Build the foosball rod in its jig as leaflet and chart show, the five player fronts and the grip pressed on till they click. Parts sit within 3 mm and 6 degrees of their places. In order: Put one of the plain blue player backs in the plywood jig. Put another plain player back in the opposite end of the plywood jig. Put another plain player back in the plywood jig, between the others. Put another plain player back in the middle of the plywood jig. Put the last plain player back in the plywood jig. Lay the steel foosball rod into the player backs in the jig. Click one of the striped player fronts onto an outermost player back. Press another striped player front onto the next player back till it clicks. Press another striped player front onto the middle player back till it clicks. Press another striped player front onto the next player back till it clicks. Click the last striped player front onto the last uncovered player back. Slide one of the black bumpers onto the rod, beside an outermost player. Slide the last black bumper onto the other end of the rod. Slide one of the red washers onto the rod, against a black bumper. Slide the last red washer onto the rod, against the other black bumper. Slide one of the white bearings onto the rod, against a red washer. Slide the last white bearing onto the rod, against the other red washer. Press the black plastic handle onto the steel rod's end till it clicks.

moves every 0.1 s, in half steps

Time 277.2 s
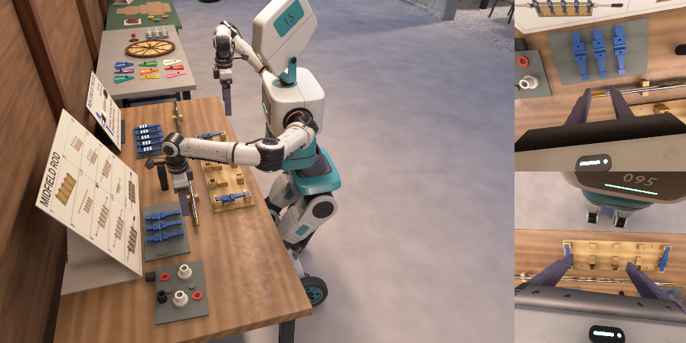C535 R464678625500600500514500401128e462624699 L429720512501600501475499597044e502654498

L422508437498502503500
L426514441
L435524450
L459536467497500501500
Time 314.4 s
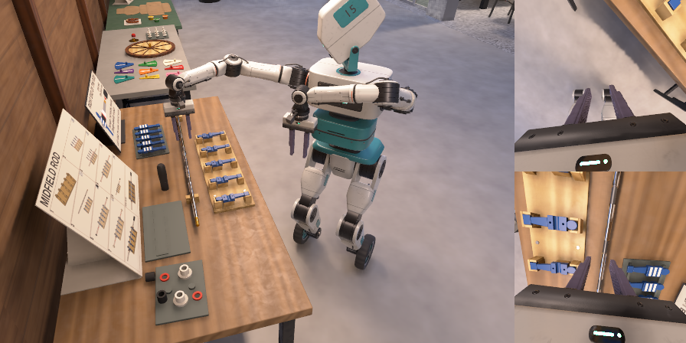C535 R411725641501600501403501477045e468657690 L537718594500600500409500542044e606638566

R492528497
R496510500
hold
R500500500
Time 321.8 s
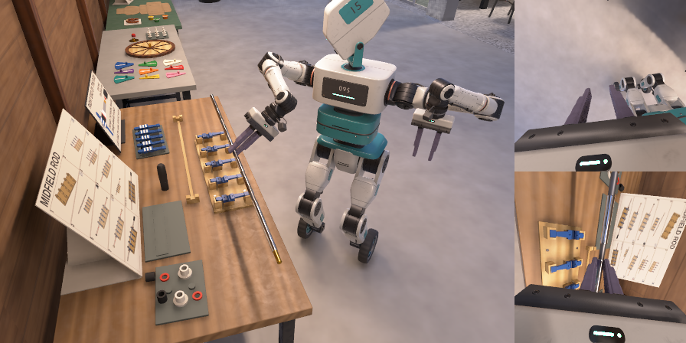C535 R471688554426565480438424483015e510639642 L648698555499600501415499553044e710663583

L513496467498502498500
L505498488
R502496500
hold
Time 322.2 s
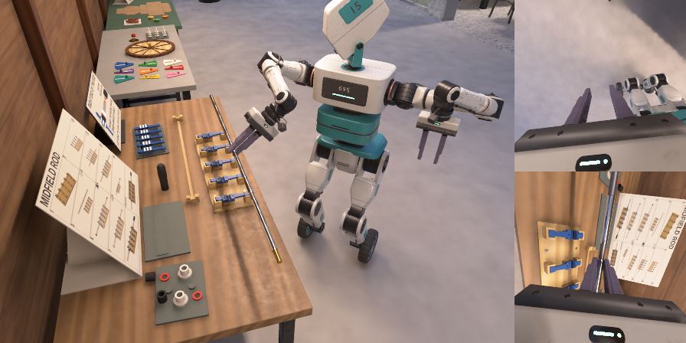C535 R471688554426564480438424483015e510639642 L650697550500600500416500554044e710662583

R502496500498502500500
R502496500492506499500
R502496500486510497500
R500496500480516496500
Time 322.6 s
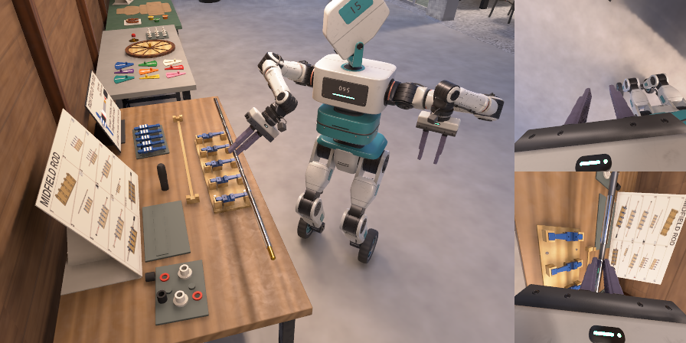C535 R471688554426564480436424490015e510640642 L650697550500600500416500554044e710662583

R500496502476520494500
R502498500469526491500
R502496500463530491500
R502496502461534491500
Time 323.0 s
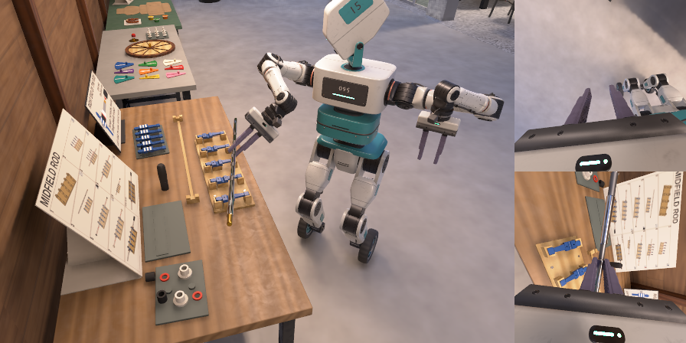C535 R471688554426564480433429522015e509640642 L650697550500600500416500554044e710662583

R502496502463532491500
R502496500465532491500
R502496500463532491500
R502496500463532489500
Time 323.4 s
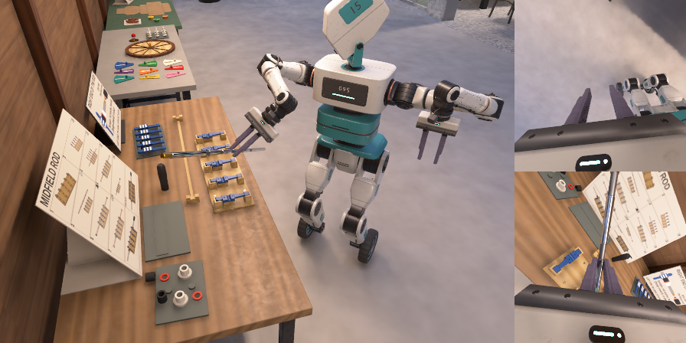C535 R471688554426564480438447558015e509641642 L650697550500600500416500554044e710662583

R500494502463532489500
R502496502463532491500
R502496500460532493500e500498500
R502496500463532491500
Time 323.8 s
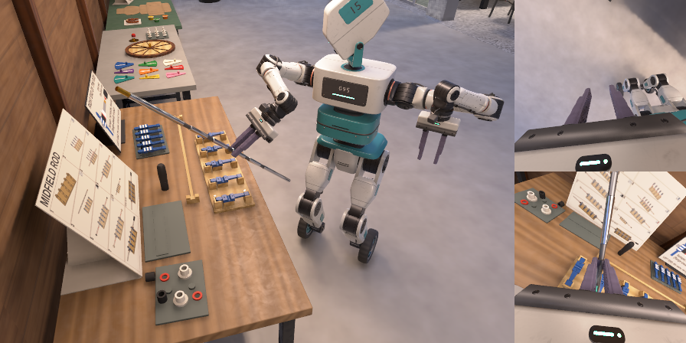C535 R471688554426564480454474585015e509642642 L650697550500600500416500554044e710662583

R502496502463532489500
R502498500463534489500
R500496500463534491500
R502496500463532491500 L500500500
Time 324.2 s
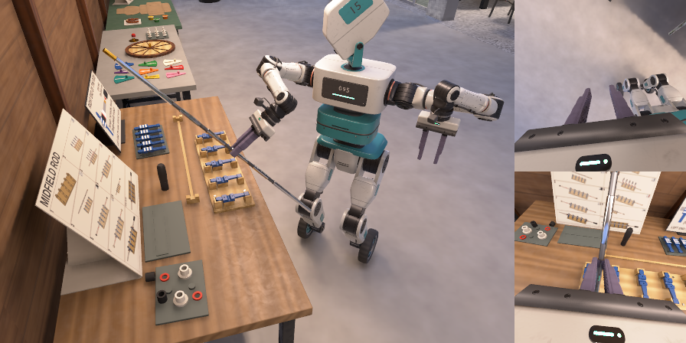C535 R471688554426565480479506598015e509643641 L650697550500600500416500554044e710662583

R502494502463532491500
R502496502463532491500
R500496500463532491500
R502496500463532491500
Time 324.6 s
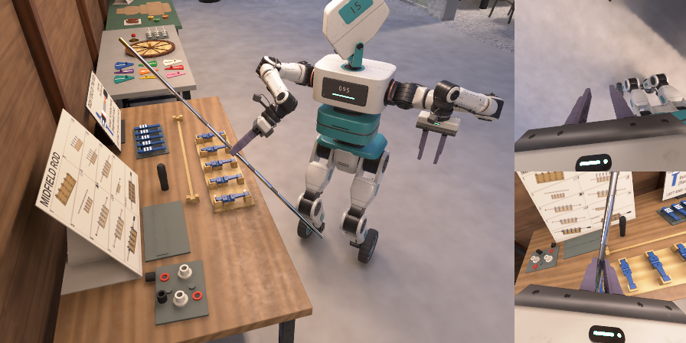C535 R471688554426564480507536593015e508644642 L650697550500600500416500554044e710662583

R502496502463532491500
R500496502463532491500
R500498502463530489500
R502496500463530491500e498498502
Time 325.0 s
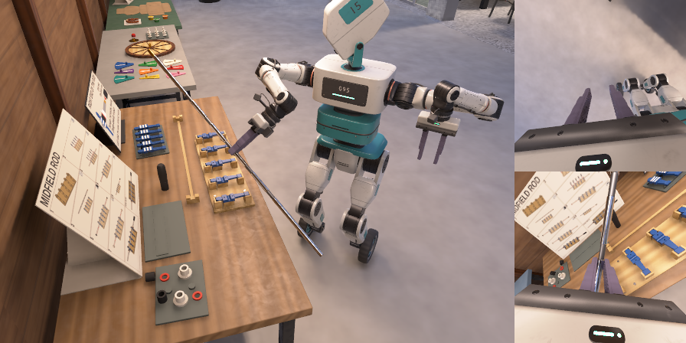C535 R471688554426565480533560572015e507645642 L650697550500600500416500554044e710662583

R502496500463532491500
R504494500465532491500
R502496502467530491500
R502496502474522494500
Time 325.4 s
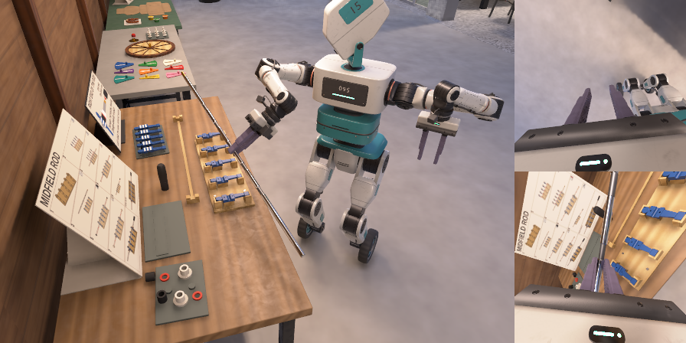C535 R471688554426564480554574540015e507645642 L650697550500600500416500554044e710662583

R504498498482514497500e494516498
R506498497486510497500e483558491
R502498500488510497500e481578486
R494496503488512497500e489568489
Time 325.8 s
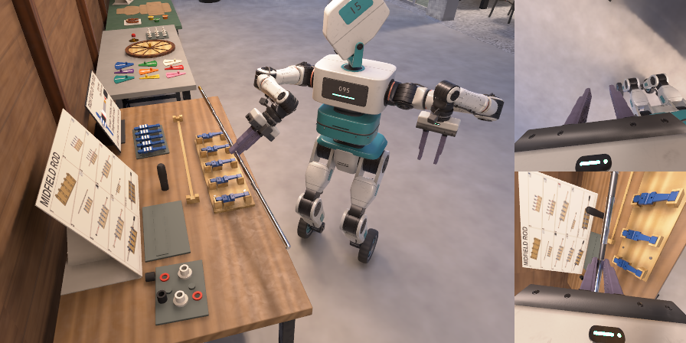C535 R472688554427565480560576524015e504656640 L650697550500600500416500554044e710662582

R496494504490508499500
R500496502496504502500
hold
hold
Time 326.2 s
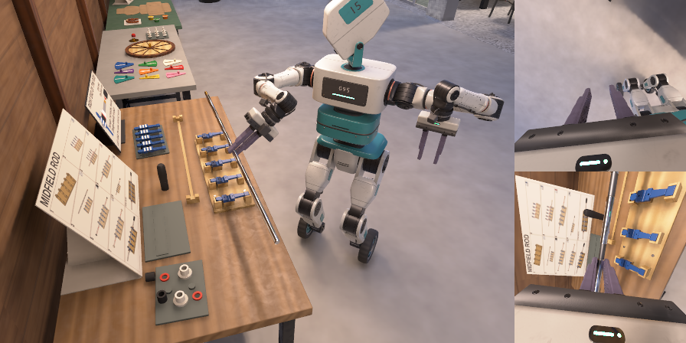C535 R471688554426564480562576518015e503660639 L650697550500600500416500554044e710662583

R502494500498500502500
hold
R500500506500502498500
R492512519505500488500
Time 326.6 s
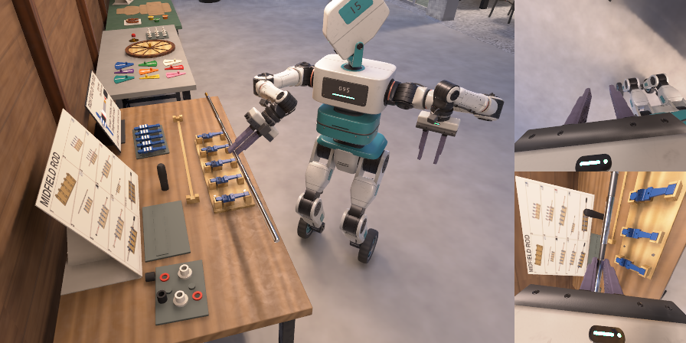C535 R471688555426565480562576517015e503660640 L650697550500600500416500554044e710662583

R485524533508500481500
R478536546508502475500
R478542552509502469500
R477542554511502467500
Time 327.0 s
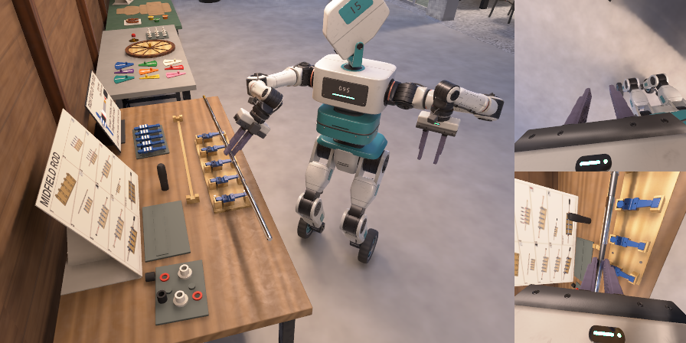C535 R467697564441579483576561521015e495663647 L650697550500600500416500554044e710662583

R477540556511502469500
R477540556511502469500
R477540554511502469500
R477540554511502469500
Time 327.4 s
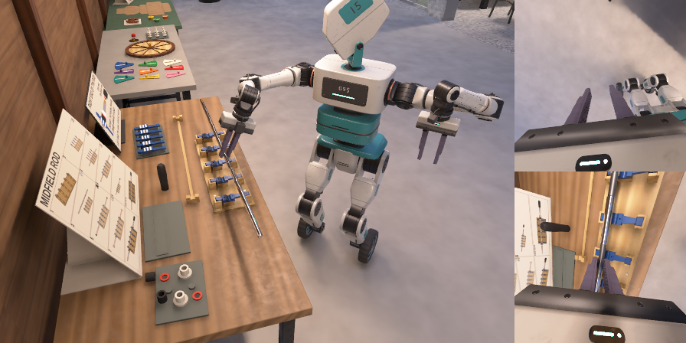C535 R461706576463592489589538525015e488667654 L650697550500600500416500554044e710662583

R477540554511502469500
R477536556511502467500
R479538554511502469500
R480538547508502473500
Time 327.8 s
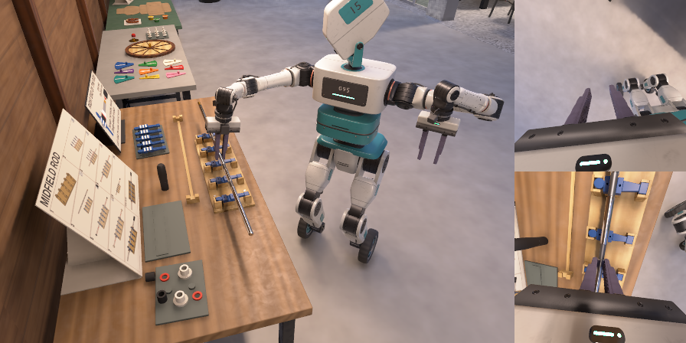C535 R456716588488599496596512526015e484671659 L650697550500600500416500554044e710662583

R485538539508502479500
R492536523507502489500
R497530510
R500516504
